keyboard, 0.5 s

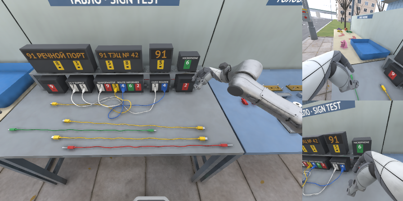R 222 408 518, -65 76 5, 7 0 100, 15, tips 16 28 122, 18 73 123, 7 47 80, -11 43 71. L -639 389 312, 0 76 65, 100 0 0, 15, tips 15 -28 134, 16 -73 136, 7 -47 80, -11 -43 71. Base. Head 0 46. Camera 1435, 0 72 69, 100 0 0

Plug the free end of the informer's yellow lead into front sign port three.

R> a1 x1 B 0 157 0.2
